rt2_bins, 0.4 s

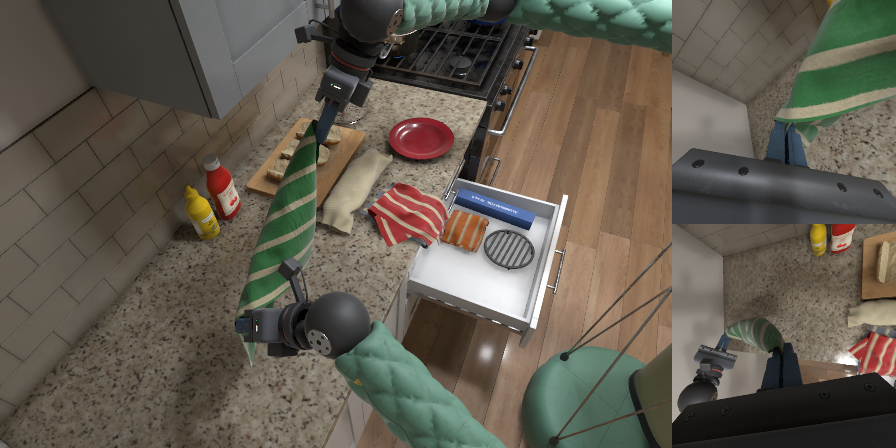R 903 -63 904, 42 20 -89, -14 -95 -28, 2. L 1023 202 722, 80 -25 -55, -60 -39 -69, 2. Base. Camera 796 518 1366, 11 -64 -76, -99 -7 -8

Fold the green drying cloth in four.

0 114 110 104 146 116 118 255 129 137 170 176 125 100 253 128 128 128
